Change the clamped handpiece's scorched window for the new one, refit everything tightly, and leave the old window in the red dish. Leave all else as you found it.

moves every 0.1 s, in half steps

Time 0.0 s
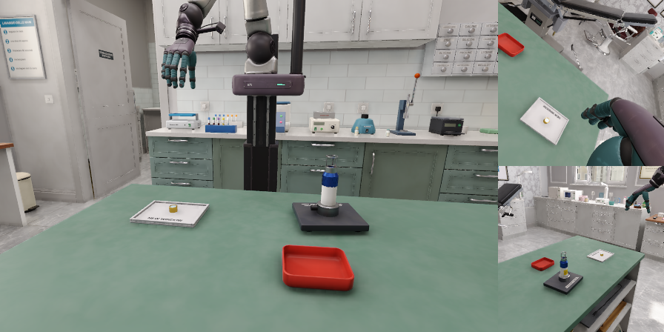C514 R452494454500600500489500401096t515488623i521606624m504606625r487607622l472604602e495373514

R500498502
hold
Ri501500500r500489501l500498501
Ri502500500m501500500r500458494l502476507
Rm502500500r502437467l506446496
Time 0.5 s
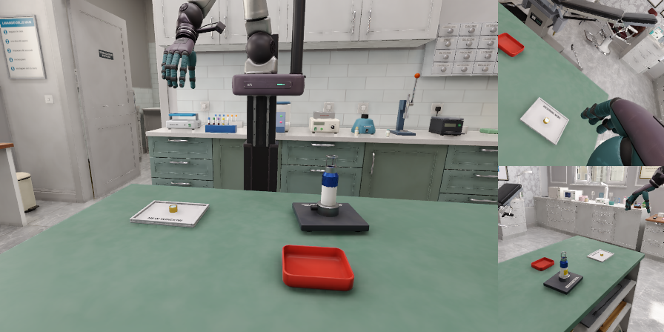C514 R452494454500600500489500401096t515488623i522605624m504606625r487588622l472597606e495373514

Rm502500500r503451448l507440468
Ri501500500l505463455
Rl501490466
hold
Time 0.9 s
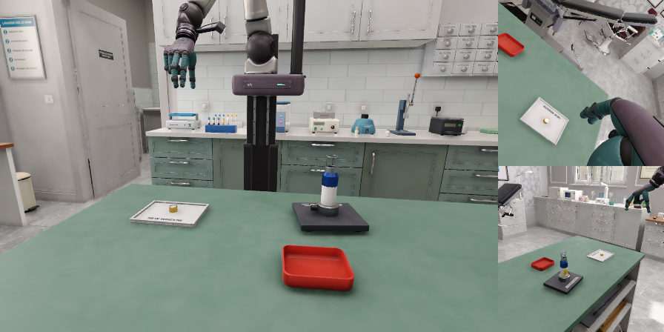C514 R452494454500600500489500401096t515488623i524605624m506606625r490539571l479538566e495373514

Rt500501500i500499500m500499500r500501495l500501494
R506502499500502500500t500512501i500485501m500488500
R516502493500506500500t500512501i500485501
R535506481500514500500t500514501i500488500m500488500
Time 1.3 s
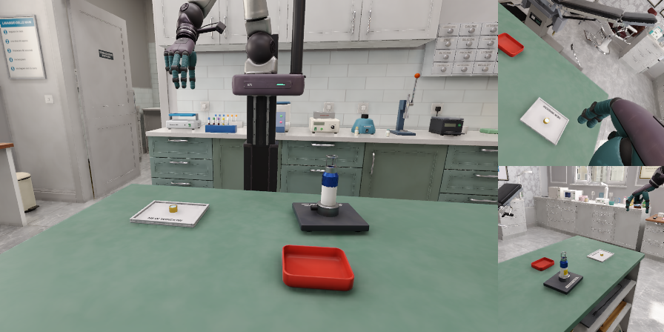C514 R453494454500600500488500401082t515498624i524592626m506597625r490540566l479539560e495373514

R558508468500524500500t500513500i500489500m500488500
R579512458500532500500t500513500i500489500m500488500
R593516450500536500500t500506500i500495500m500489500e546500485
R597518449500538500500t500504500i500497500m500495500e570504470
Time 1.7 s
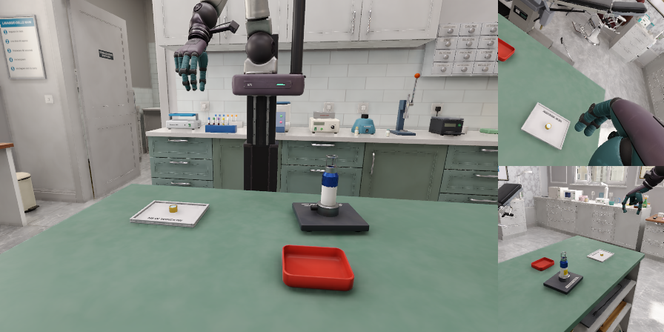C514 R462496447500600500474500403055t515512624i524581625m506582625r490540566l479539560e499372514

R598520452500536500500i500498500m500499500
R594518453500534500500t501513499i500492500m500496499r500500498l500501498
R592516452500534500500t500503500i500498500m500497500r500500499l500501500
R600514446500536500500t500498500i500502500m500499500r500500501
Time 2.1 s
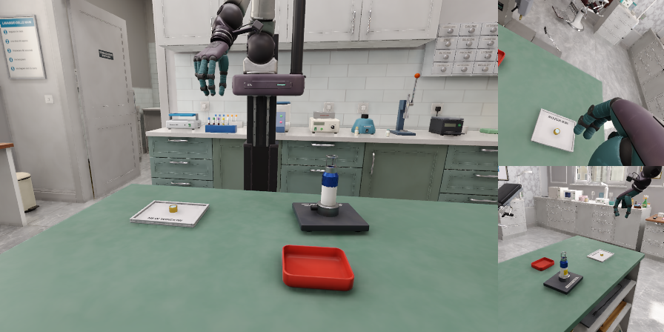C514 R477499439500600500457500410042t516519624i524576626m506578625r490540565l478539559e514375507

R612516438500540500500r500500501
R623518431498544500500i500502500
R633520426498546502500t500499500m500501500
R637522425498548502500
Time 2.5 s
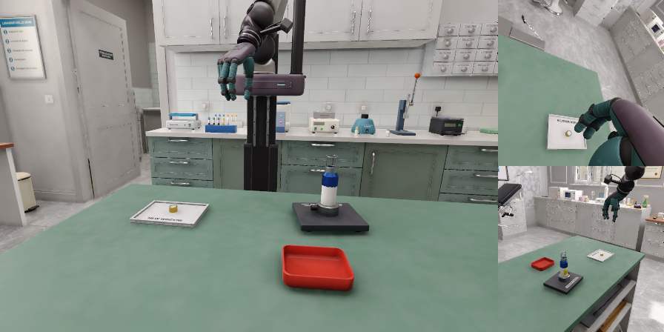C514 R494502429500600501438501422050t515514624i524579626m506579625r490540566l478540560e536382501

R639522426500548502500e617572478
R637524425500550500500
R637524425500550500500
R635524425498550500500
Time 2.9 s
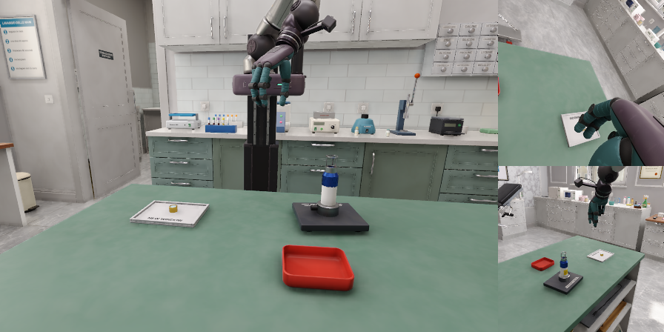C514 R515506417500600500419500441050t515514624i524579625m506579625r490540566l478540560e553393498

R637524425498548500500
R634530429500548500500
R627536431500550498500
R606552443500550498500
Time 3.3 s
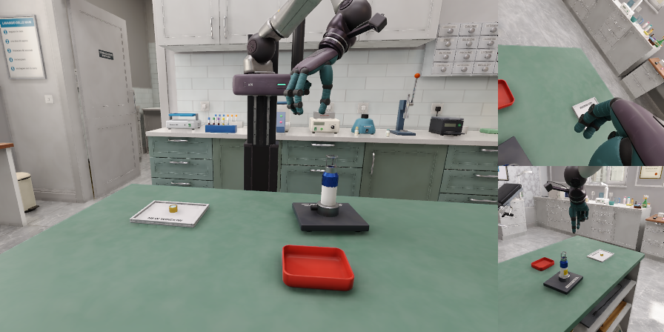C514 R533509406499600500408499460050t515514624i524579625m506579625r490540566l478540560e563408491

R581568458500546498500
R548570476500538500500
R525560489500526500500
R509540498500516498500
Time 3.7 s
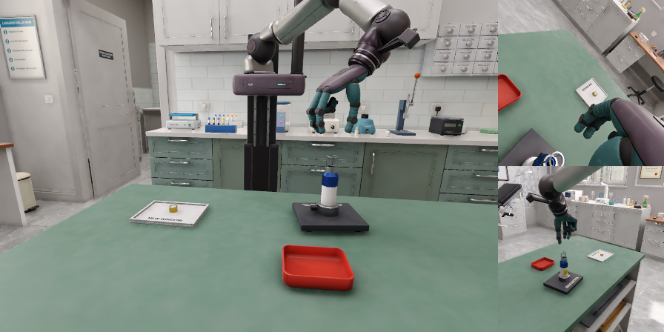C514 R546520399499600500401499485050t515514624i524579626m506579625r490540566l478540560e566424483

hold
hold
hold
hold
hold
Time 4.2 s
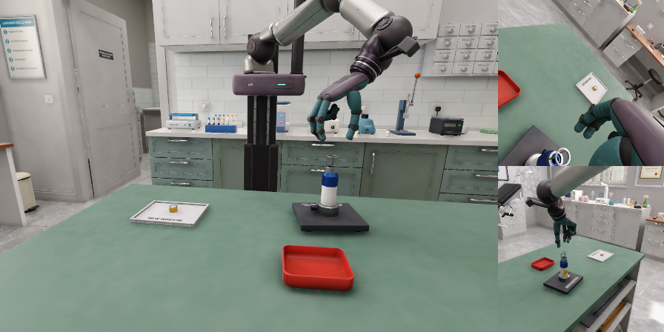C514 R547523399500600501401500488050t515514624i524579625m506579625r490540566l478540560e566426481

hold
hold
R497496503
hold
R497496503
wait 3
R497496503
Re500504502
Re499506504
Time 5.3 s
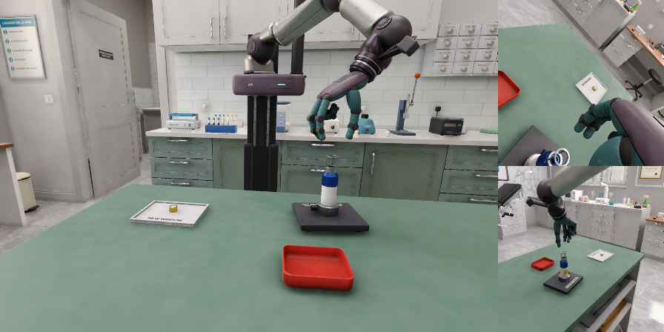C514 R546522399500600501401500488050t515514624i524579626m506579625r490540566l478540560e566426482

Re499510504
Re497512505
Re497516505
Re496518507
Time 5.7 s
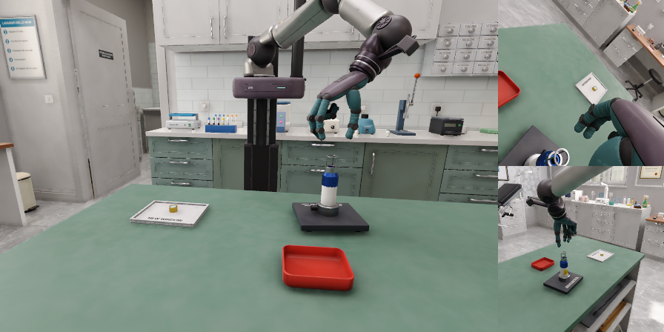C514 R546522399500600500401500488050t515514624i524579625m506579625r490540566l478540560e566427482

Re496520509
Re494522509
R498496502e494526511
Re492528510
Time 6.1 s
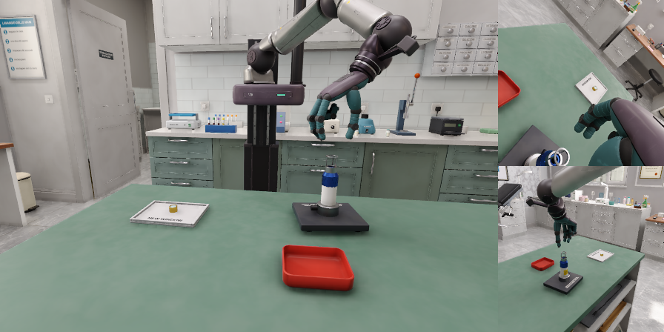C514 R546522399500600500401500488050t515514624i524579625m506579625r490540566l478540560e565430484

Re492530510
Re492530510
Re492530510
Re492532510
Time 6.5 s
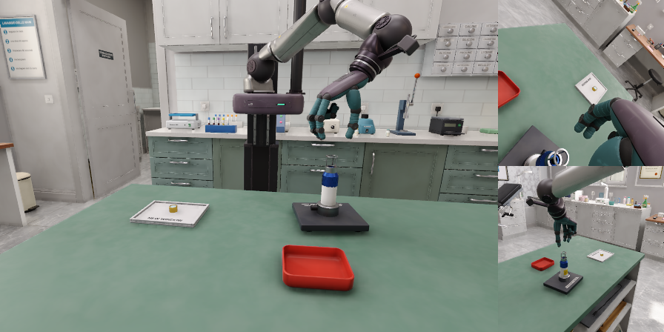C514 R546522399500600501401500488050t515514624i524579626m506579625r490540566l478540560e564434486

Re492534510
Re492536510
Re492536510
Re492536510
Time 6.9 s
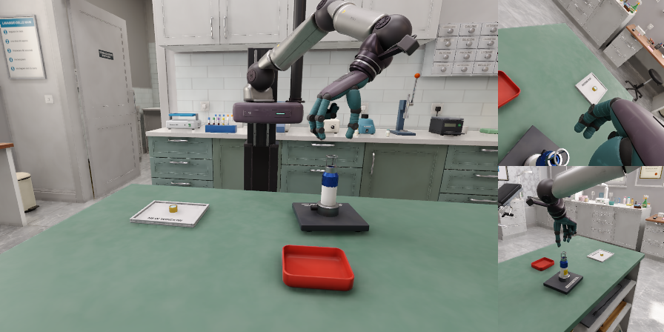C514 R546522399500600501401500488050t515514624i524579626m506579625r490540566l478540560e562439488

Re490536508
Re490536508
R497500503e490538508
Re490540508
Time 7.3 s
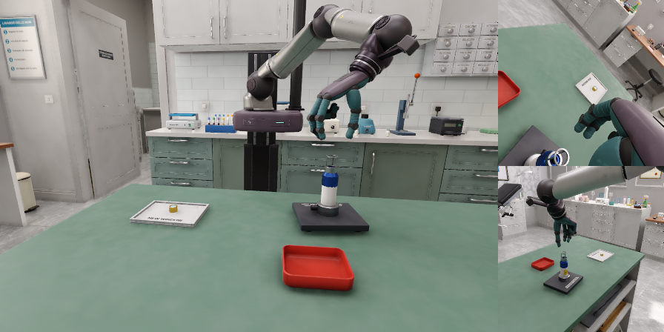C514 R546522399500600501401500488050t515514624i524579626m506579625r490540566l478540560e561444489

Re490538506
Re493534505
Re493528503
hold
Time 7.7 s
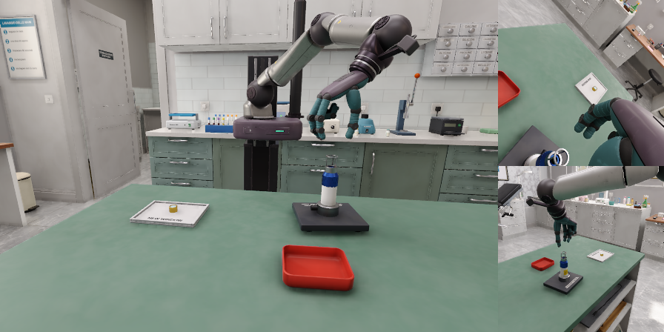C514 R546522399500600500401500488050t515514624i524579625m506579625r490540566l478540560e559449490

Re498518502
R500500502
hold
R500500502
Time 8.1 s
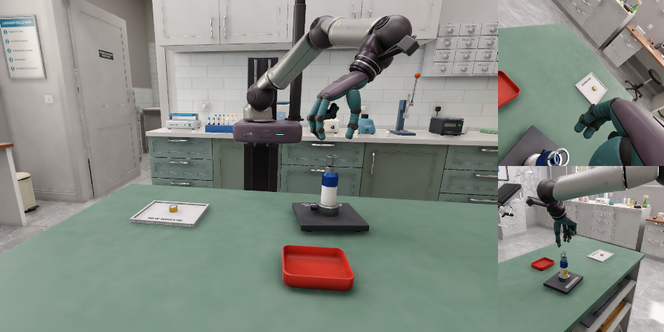C514 R546522399500600501401500488050t515514624i524579625m506579625r490540566l478540560e559451491

hold
hold
R495512503500516500500t500502500i500499500m500499500
R495526505500530502500t500507500i500497500m500497500r500500499l501500499
R495550505500540502500t500501500i500499500m501500500r499500500l501500500
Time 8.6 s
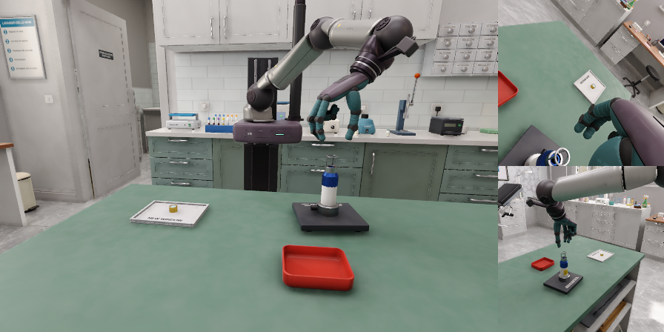C514 R546524399500600501400500494047t515516624i524578626m506578625r490540566l479540560e559453489

R497572503498540500500t500507499i500496499m500496499r500500499l500500499
R497594503498538500500t500498500i500500499m500499500r500500501l500499500
R497606503500536500500i500501500m500500501
R497600503500536500500m500501501
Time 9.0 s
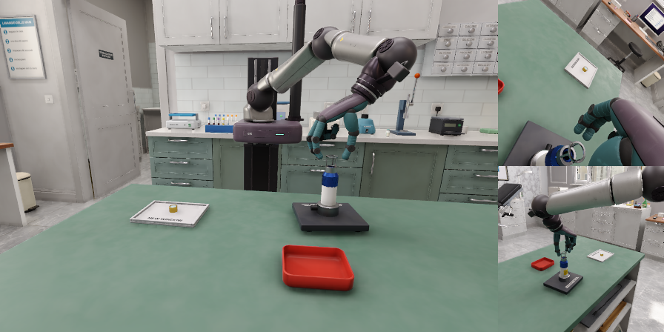C514 R546536399500600500401500515044t515518624i524577625m506577625r490540566l479539559e561462483

R499582504500534500500m500501500
R497552503500526500500
hold
R497510503
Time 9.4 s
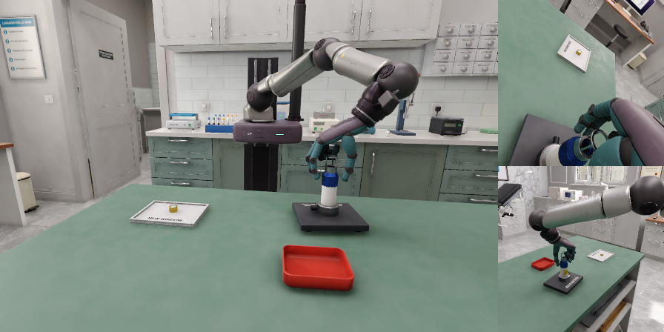C514 R546547400499600500404499530046t515516624i524578625m506578625r490540566l479539559e560470478

hold
hold
hold
Rt500506500i500494500m500494500
Rt500511500i500488500m500488500
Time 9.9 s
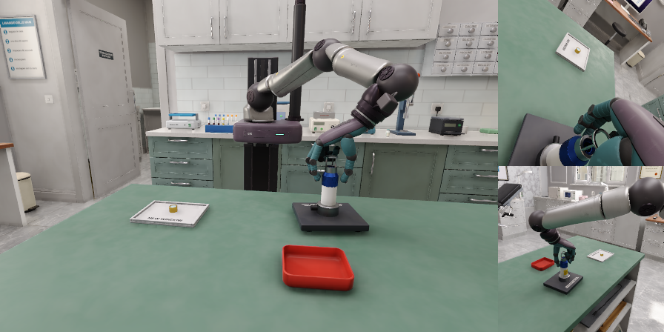C514 R546547400500600500405499530040t515519624i524574625m506574625r490540566l479539559e560470478

Rt500504500i500499500m500498500r500500499
Rt501516497i499493499m500493498r500500498l500501499
Rt503529490i498487496m499487494r500500497l501500497
R498498502t504537485i498481495m499482493r500500497l501500497
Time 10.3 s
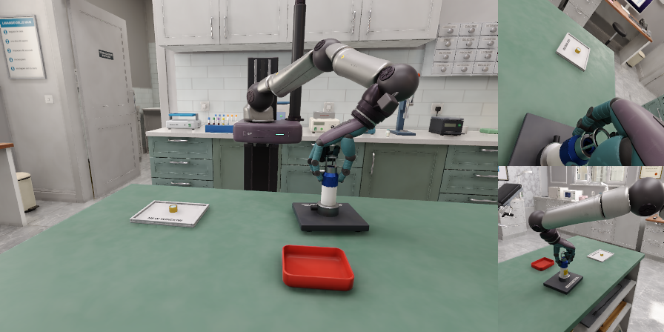C514 R546547400500600500405499530028t515526624i523569625m506569624r490540564l479539557e560471478

R498498502500494500500r500500497l501501497
R496496501500464500500t504536484i498481494m500482493r500500497l501500497
R496496501500426498500t504535485i498482494r500500497l500500498
R496496501498396498500t503532487i498484495m500484494r500500497l500500498
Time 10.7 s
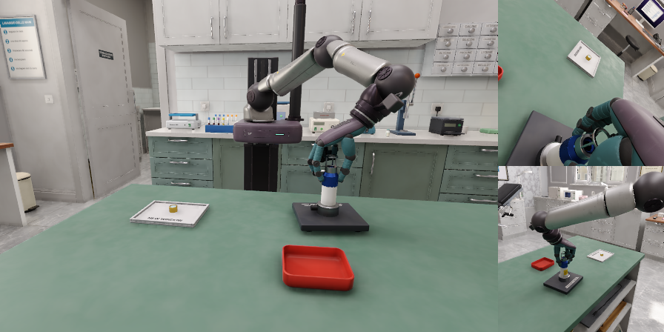C514 R546547400500600501401500511026t518527624i524569625m505568624r490540560l479539554e562467481

R496496501498380500500t500529489i498485496m500487495r500501497l500501498
R498496500498374500500t497526491i499487497m501489497l500501498
R498498500498372502500t497524492i499489497m501491497r500501498
R498498500500370502500t498522493i499490497m501492497l500501499
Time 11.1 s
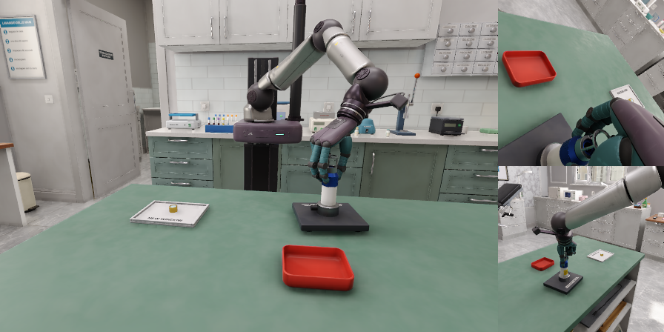C514 R546547400501600501410501456027t515526624i524568625m506568625r490541558l479540552e562453492

R498498502498370502500t501520494i499493498m500492497r499501499
R498498502498370500500t501519495i499494499m500493498r499501499l500501499
R497498503498372500500t501521494
R497498503498380500500t502525492i499492498m500492497r500501499
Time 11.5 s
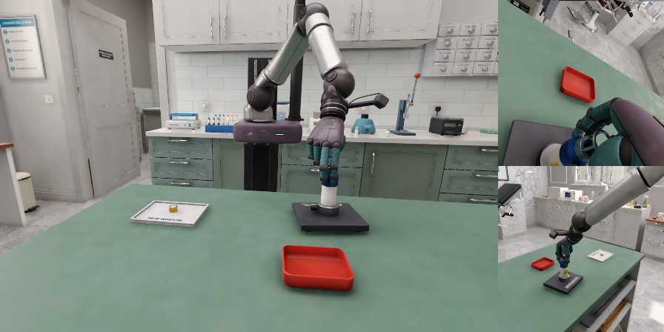C514 R546547400500600501464501407028t515525624i524568625m506568625r490542556l478542551e550441495

R500498502498390500500t502527492i499491498m500491497r500502499
R500498502498398500500t501528491i498489497m500490497e318470452
R500498502498402500500t501529490m500489496e305490448
R498498502498404498500t501528490e296512448
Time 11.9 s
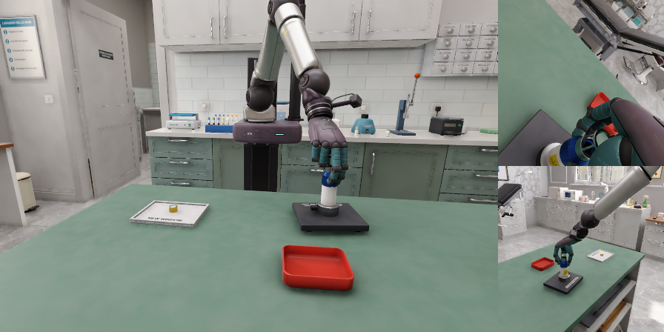C514 R546547400499600501518501402027t515526624i523568625m506568625r490543556l478542551e525434488

R498498502498402498500t501527491m500489496
R500498500498396498500e281568444
R500498500498388498500
R500496500499382496500
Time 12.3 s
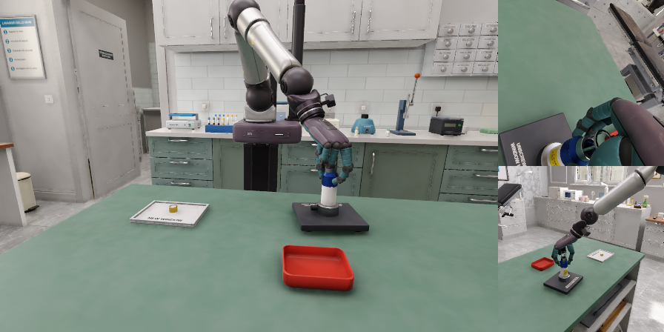C514 R546547400498600501566502425027t514526624i523568625m505568624r490543556l478542551e494441481

R498494500499376496500
R498494500499374494500t502526492i499490497m501490497
R498496500499372496500
R498496500501372496500
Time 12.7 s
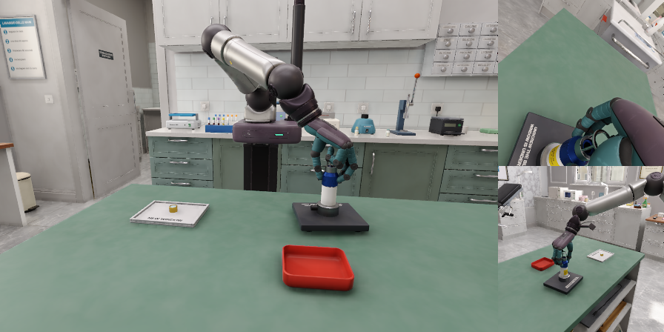C514 R546547400498600500598502481027t515525624i524568625m506568625r490543556l478542551e474462472

R498496500501372496500t501524492m500491497
R500496500501372496500
R500496502501388496500t500523493i498490498
R502496502500424498500t500524492i498489497
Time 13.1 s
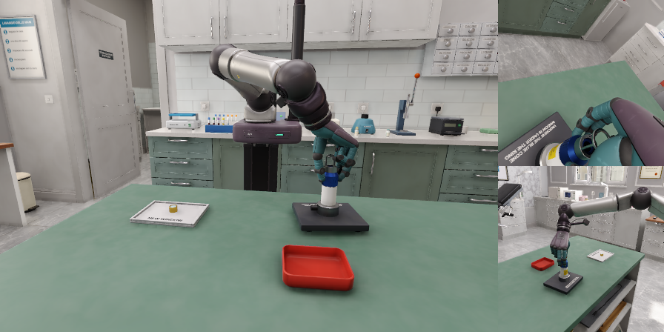C514 R546547399500600500590500543027t516526624i524569625m506568625r490543556l478542551e481478462

hold
hold
hold
hold
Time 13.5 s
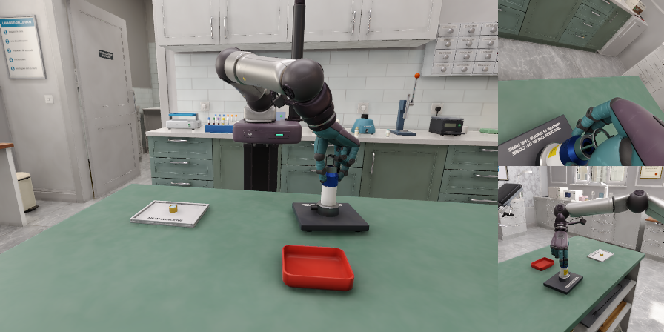C514 R546547400500600500585500552027t516526624i524569625m506568625r490543556l478542551e485481460

hold
Rt500514496i499494498m500494498
R500498502500504500500t500501500i500499500m500499500
R502498502500508500500t500498500i500502500m500502500
R500498502500518500500t500497500i500504500m500504500
R500498502500538500500t500493500i500508500m500508500r500499502l500499501
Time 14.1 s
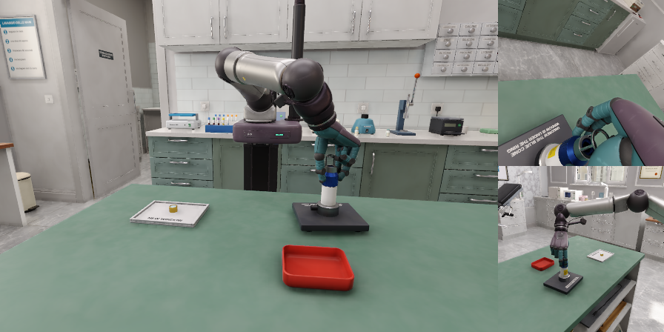C514 R546547399500600500587500549033t516522624i524571625m506570625r490543556l478542551e485480460

R500498502500562500500t499493500m500506500r500498503l500499504
R499498504500588500500t499495500i500503500r500498506l500499503
R497498503500608500500t500499500r500499504l501499505
R497498503500620498500t500501500l500500503
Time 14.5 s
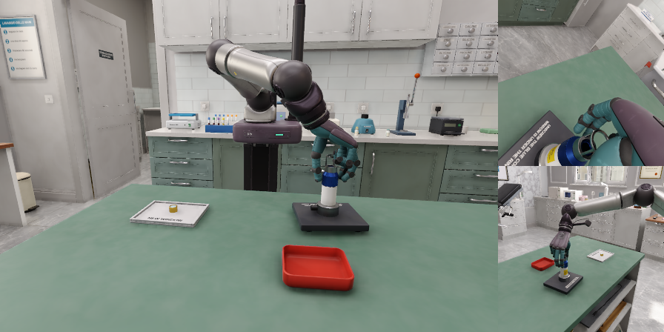C514 R546547399499600500599501513045t515516624i524577625m506576625r490541561l478540555e476472466

R497498503498626498500r500500502l500500503
R499498504498628498500r500500502
R499500504498626500500r500500502
R499500504498624500500r500500502l501500501
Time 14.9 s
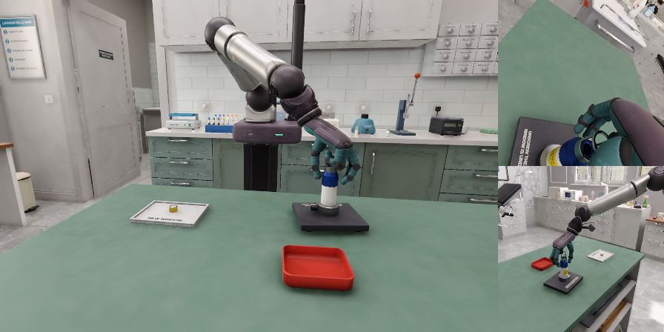C514 R546547400499600501590501456044t515517624i524577625m506576625r490541563l478540558e478454475

R498498502498620500500r500500502
R496494501496612499500e700398558
R496490499496604499500r500499501l500499501
R497488497496598499500r500499501e709456557
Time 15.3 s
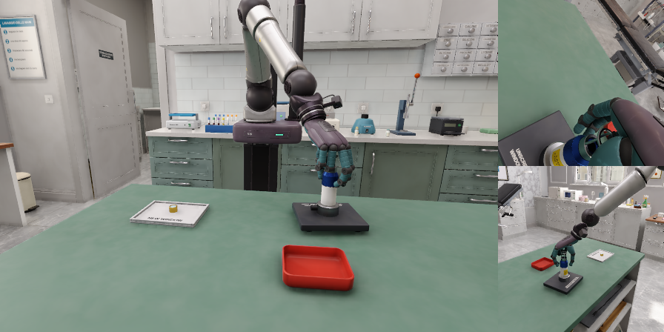C514 R546549400499600502542502409044t515517624i524577625m506576625r490541565l479540559e505437483

R498488498496596499500e705480557
R498488498496596501500e691502556
R500490498497600503500
R500492498497610503500
